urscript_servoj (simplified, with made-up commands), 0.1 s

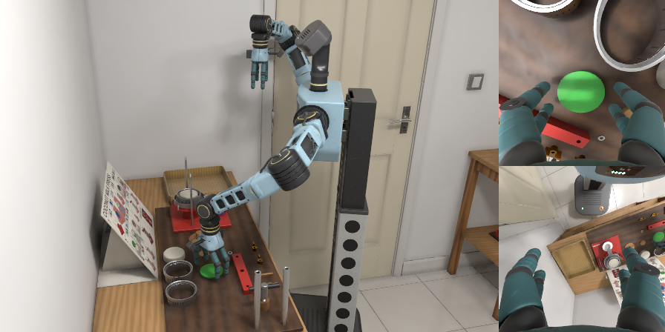R joints 151 43 -98 113 -36 103 163, 281 -130 526, 0 0 -100, 0 100 0, 112, tips 19 -66 131, 19 66 131, -19 66 131, -19 -66 131. L joints 71 83 -106 101 -101 56 -17, 370 435 42, 0 -1 -100, 78 -63 0, 89, tips 19 52 131, 19 -53 131, -19 -52 131, -19 50 131. Torso joints 776. Base. Camera 87 1698 967, 11 -91 -40, -99 -13 1
right: servoj([2.6387, 0.7588, -1.7174, 1.9761, -0.6197, 1.8055, 2.8485])
right: rq_move(0)
right: set_thumb([0.019, -0.066, 0.131])
right: set_index([0.019, 0.066, 0.131])
right: set_middle([-0.019, 0.066, 0.131])
right: set_ring([-0.019, -0.066, 0.131])
left: servoj([1.2357, 1.4431, -1.8508, 1.7698, -1.7545, 0.9778, -0.2953])
left: rq_move(52)
left: set_thumb([0.019, 0.052, 0.131])
left: set_index([0.019, -0.053, 0.131])
left: set_middle([-0.019, -0.052, 0.131])
left: set_ring([-0.019, 0.050, 0.131])
set_torso([0.776])
set_base([0.000, 0.000, 0.0000])

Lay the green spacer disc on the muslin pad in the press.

left: servoj([1.2747, 1.4196, -1.9268, 1.7488, -1.7545, 0.9389, -0.2869])
left: rq_move(68)
left: set_thumb([0.019, 0.048, 0.131])
left: set_index([0.019, -0.049, 0.131])
left: set_middle([-0.019, -0.048, 0.131])
left: set_ring([-0.019, 0.044, 0.131])
